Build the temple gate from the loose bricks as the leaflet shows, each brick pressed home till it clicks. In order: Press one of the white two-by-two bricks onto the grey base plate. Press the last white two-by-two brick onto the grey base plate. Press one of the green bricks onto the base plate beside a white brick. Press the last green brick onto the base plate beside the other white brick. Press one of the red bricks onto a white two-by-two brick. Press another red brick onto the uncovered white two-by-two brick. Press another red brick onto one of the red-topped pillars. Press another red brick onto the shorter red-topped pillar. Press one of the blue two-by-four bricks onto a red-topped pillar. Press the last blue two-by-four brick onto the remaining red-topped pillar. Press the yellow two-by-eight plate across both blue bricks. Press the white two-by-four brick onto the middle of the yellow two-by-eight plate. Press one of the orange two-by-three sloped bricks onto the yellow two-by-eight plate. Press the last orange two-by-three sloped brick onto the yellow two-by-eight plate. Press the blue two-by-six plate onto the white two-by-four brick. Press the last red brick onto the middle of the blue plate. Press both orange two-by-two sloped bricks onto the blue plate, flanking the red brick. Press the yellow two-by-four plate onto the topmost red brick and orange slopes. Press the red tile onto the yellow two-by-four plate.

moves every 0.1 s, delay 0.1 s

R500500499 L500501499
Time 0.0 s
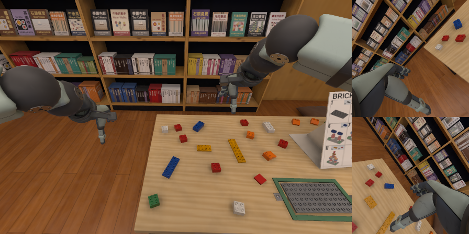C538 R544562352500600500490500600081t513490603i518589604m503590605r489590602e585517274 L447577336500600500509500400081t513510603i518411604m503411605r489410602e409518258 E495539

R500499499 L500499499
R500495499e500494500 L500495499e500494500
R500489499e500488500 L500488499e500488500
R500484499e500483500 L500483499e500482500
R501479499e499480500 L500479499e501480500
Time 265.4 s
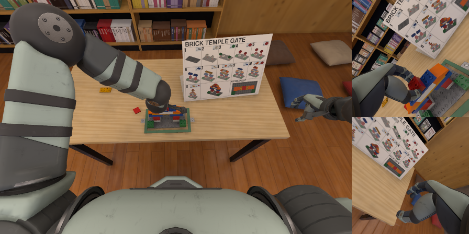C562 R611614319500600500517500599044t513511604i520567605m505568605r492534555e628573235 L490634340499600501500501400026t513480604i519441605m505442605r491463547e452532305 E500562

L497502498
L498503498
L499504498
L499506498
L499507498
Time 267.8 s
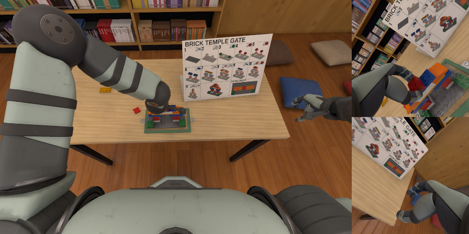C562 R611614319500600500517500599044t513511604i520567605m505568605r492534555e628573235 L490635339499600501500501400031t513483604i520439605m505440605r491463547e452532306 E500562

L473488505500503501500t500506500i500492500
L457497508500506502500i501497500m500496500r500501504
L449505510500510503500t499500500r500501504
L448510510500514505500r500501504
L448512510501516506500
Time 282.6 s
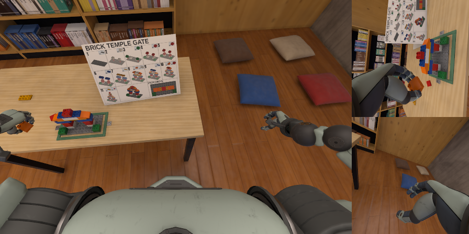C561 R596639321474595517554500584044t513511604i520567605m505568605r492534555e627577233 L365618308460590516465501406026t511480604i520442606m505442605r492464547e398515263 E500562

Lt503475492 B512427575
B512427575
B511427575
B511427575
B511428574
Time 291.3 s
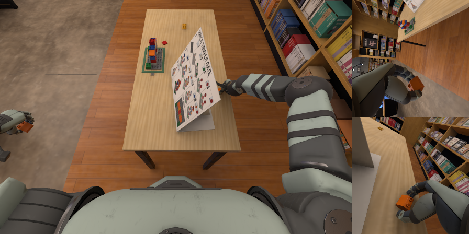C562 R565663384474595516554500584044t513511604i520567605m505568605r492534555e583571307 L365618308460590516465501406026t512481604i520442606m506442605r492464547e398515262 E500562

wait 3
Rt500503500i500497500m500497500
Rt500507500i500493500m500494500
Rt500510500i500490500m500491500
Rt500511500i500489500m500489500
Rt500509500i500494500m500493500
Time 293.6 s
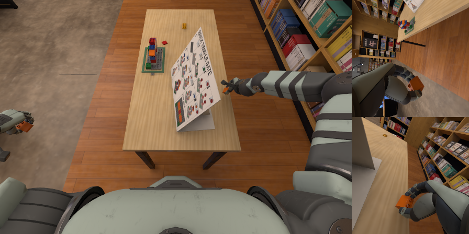C562 R570650373472595514544500590026t512519604i521557605m505558605r492535548e596560300 L365617308460590516465501406026t512481604i520442606m506442605r492464547e398515262 E500562

R523478456500481500500
R522478456499481500500
R522478456499481500500e537496445
R522478456499481500500e533504442
R522479457499482500500e527509441
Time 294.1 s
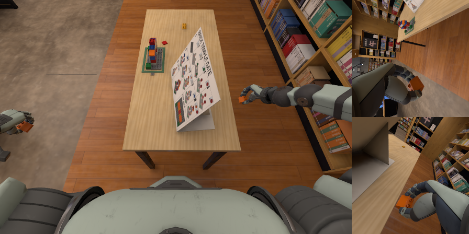C562 R582638350470595504510500599026t512519604i521557605m505558605r492535547e618552275 L365618308460590516465501406026t512481604i520442606m506442605r492464547e398515262 E500562

R519481463500485500500
R514487472499491500500t504525492r499501499
R508493482499496500500
R504497491
hold
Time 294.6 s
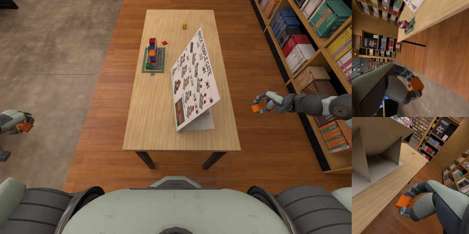C562 R588630335469595498491499600026t513519604i521557605m505558605r491536546e628561250 L365618308460590516465501406026t512481604i520442606m506442605r492464547e398515262 E500562

R501501499499500500500
R501501500
hold
B499502498
B497510490
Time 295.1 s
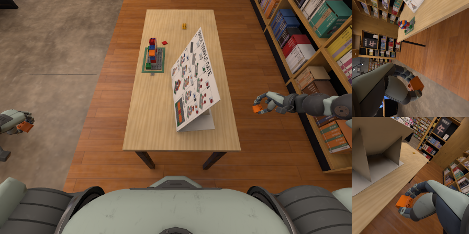C562 R588630335469595497491500600026t513519604i521557605m505558605r491536546e628561250 L365618308460590516465501406026t512481604i520442606m506442605r492464547e398515262 E500562

B493521479
B490533467
B487543457
B485552448
B484558442
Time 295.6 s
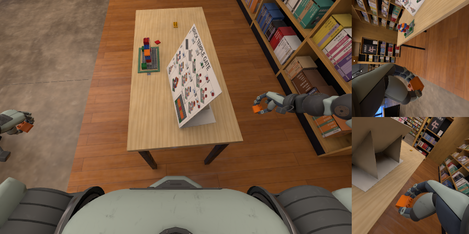C562 R588630335469595497491500600026t513519604i521557605m505558605r491536546e630561253 L365618308460590516465501406026t512481604i520442606m506442605r492464547e400515261 E500562

B483562438
B483563437
B483562438
B484558442
B485552447
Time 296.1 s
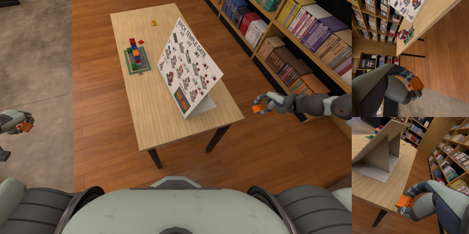C561 R589630335469595497491500600026t513519604i521557605m505558605r491536546e631561254 L365618308460590516465501406026t512481604i520442606m506442605r492464547e401515262 E500562

B487544455
B490534465
B493523477
B496511488
B499504496
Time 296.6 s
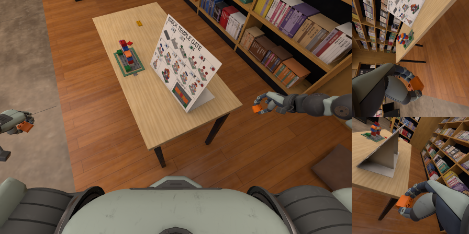C561 R589630335470595498491500600026t513519604i521557605m505558605r491536546e629561251 L365618308460591516465501406026t512481604i520442606m506442605r492464547e399515263 E500562

B500504497
B500509494
Lt503475492m499512496 B500514490
B501518486
B501522482
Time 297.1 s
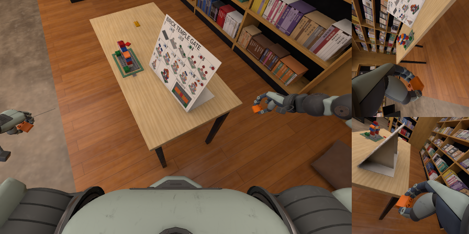C562 R589630335469595497491500600026t513519604i521557605m505558605r491536546e629561250 L365618308460590516465501406026t513481604i520442606m506442605r492464547e399515262 E500562

B500526479
B500530477
B501534474
B502538470
B502541467
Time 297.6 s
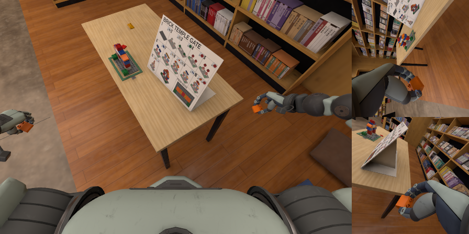C561 R588630335469595497491500600026t513519604i521557605m505558605r491536546e629561251 L365618308460590516465501406026t513481604i520442606m505442605r492464547e400515261 E500562

B501544465
Rt504526491i497487496 B501548462
B502552460
B503555457
B503557455
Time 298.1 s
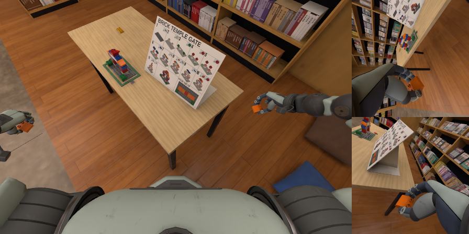C561 R588630335469595497491500600026t514519604i519558605m505558605r491536546e630561252 L365618308460590516465501406026t513481604i520442606m505442605r492464547e400515261 E500562

B503560453
B503562451
B503564449
Rt501525491 B503566447
B504569446
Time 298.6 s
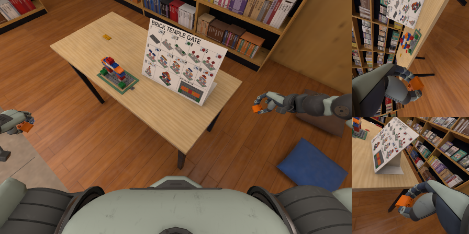C561 R589630335469595497491500600026t515519604i519558605m505558605r491536546e631561252 L365618308460590516465501406026t513481604i520442606m505442605r492464547e401515261 E500562

B504570445
B504571444
B504572443
B504573443
B504573442
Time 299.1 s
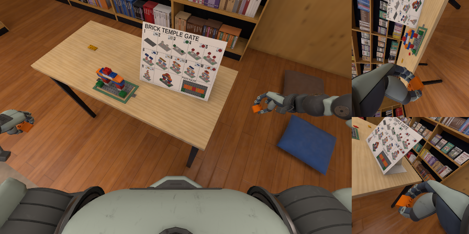C561 R589630335469595497491500600026t514520604i519558605m505558605r491536546e631561253 L365618308460590516465501406026t513481604i520442606m505442605r492464547e401515260 E500562

B504574442
B504574442
B504573442
B505573442
Rt500525492i499487497 B504573443
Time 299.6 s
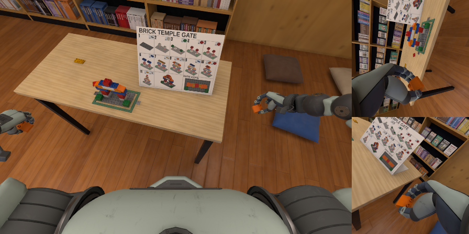C561 R589630335469595497491500600026t514520604i519558605m505558605r491536546e631561253 L365618308460590516465501406026t513481604i520442606m505442605r492464547e401515260 E500562

B504571444
B504570445
B504569446
B503567447
B503565449
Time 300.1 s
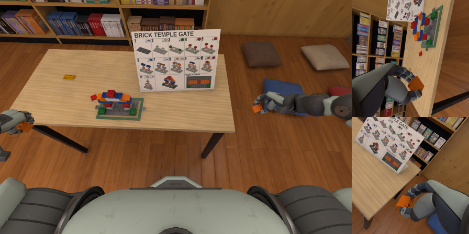C562 R589630335469595497491500600026t512519604i519558606m505558605r491536546e631561252 L365618308460590516465501406026t513481604i520442606m505442605r492464547e401515260 E500562

B503563450
B503560452
B503558455
B503555457
B502552459
